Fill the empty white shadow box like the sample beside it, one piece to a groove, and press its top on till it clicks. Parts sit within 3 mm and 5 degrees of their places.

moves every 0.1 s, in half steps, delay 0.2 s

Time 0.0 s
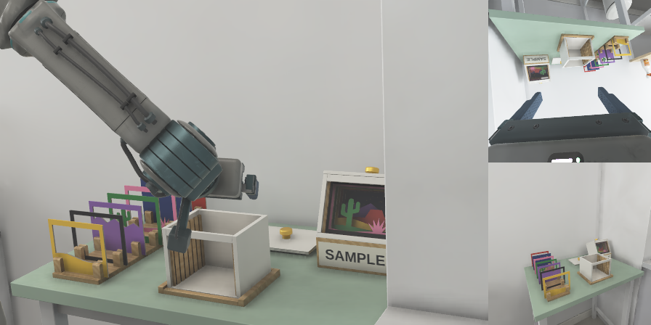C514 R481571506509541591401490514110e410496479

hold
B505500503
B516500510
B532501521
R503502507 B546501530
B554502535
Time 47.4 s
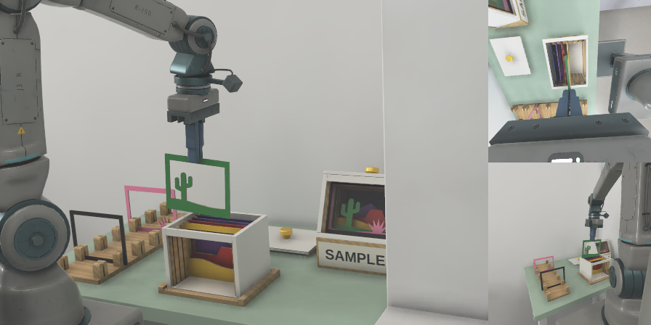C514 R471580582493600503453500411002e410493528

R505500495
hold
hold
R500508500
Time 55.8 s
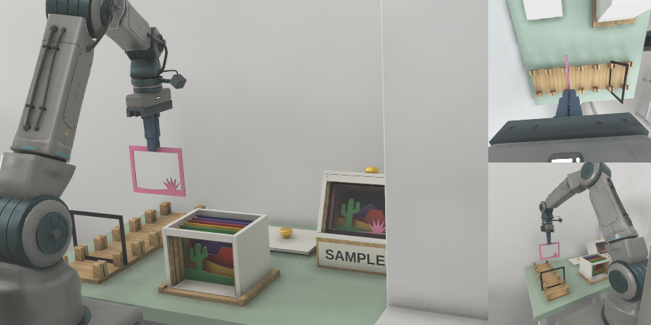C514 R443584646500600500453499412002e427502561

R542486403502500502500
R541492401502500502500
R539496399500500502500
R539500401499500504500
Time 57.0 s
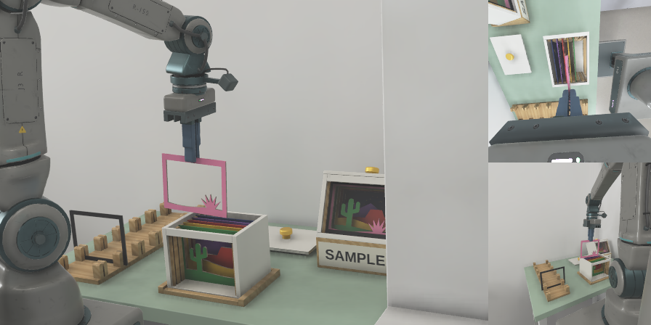C514 R469580583494600503453500412002e409493527

R507502479
hold
R502500500
hold
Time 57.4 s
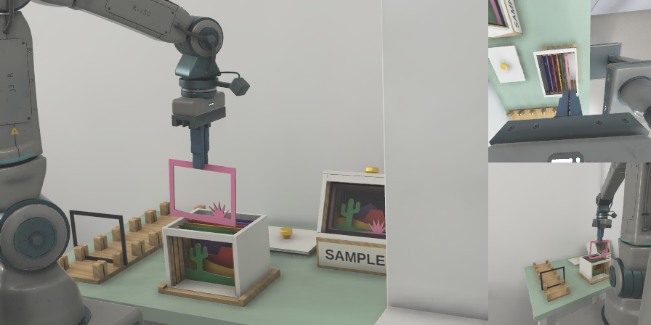C514 R472580575493600503453499412002e408492526

hold
R502508500
R504514501
R506514499
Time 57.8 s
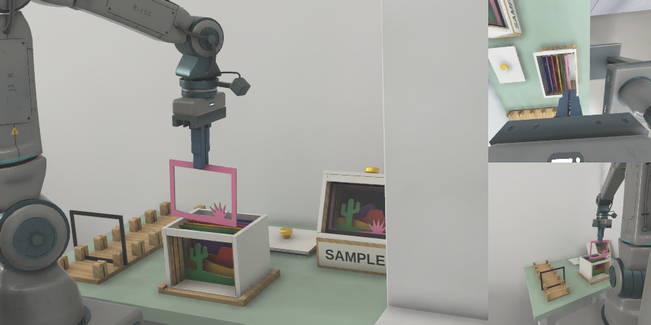C514 R472581575493600503453499412002e408492526

R506510499
R504508499
R502508498
R500510500500500498500
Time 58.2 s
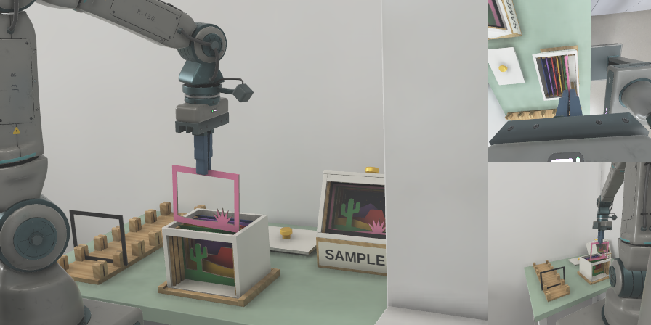C514 R473583575493600503453499412002e409493527

R498508500499500496500
R498504502
hold
hold
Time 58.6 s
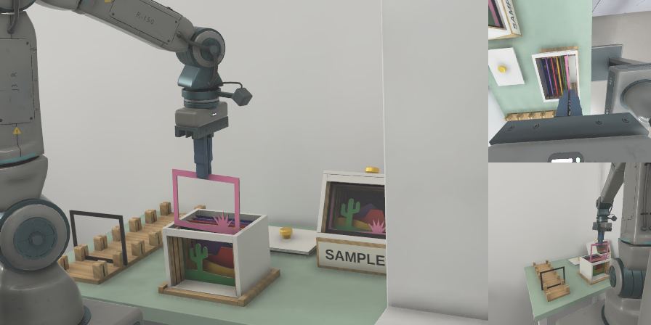C514 R473585575495600502453500412002e409493527

hold
R498504498
R496510499498500498500
R496516501497498495500
R496522501497498495500
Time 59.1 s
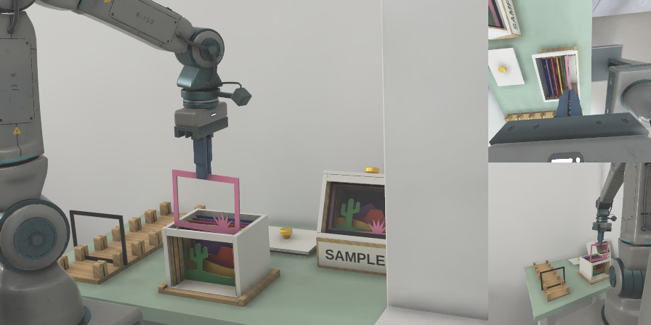C514 R473585575495600502453500412002e409493527

R496540501499500496500
R496560501499500496500
R498576502
R498582502
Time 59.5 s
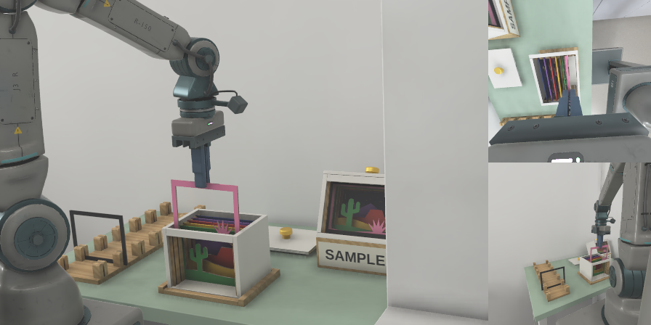C514 R472591575498600500454499411002e410493528

R498574500
R498558500
R500538500
R500522500
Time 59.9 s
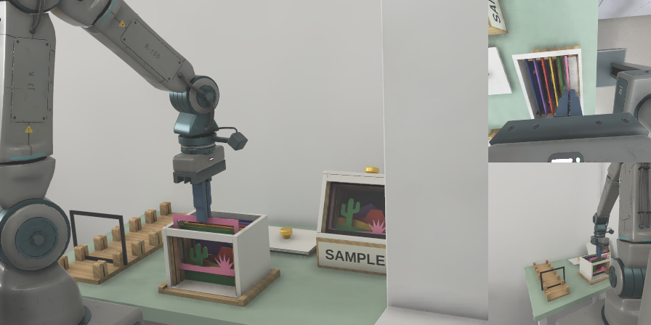C514 R471607575499600499454499411002e418494533

hold
R500502498500500500510
R500502498500500500506
hold
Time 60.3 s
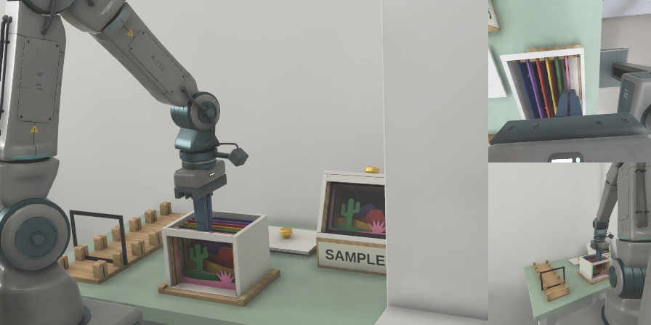C514 R471613575499600500454499411002e421494535

hold
hold
hold
R500474500
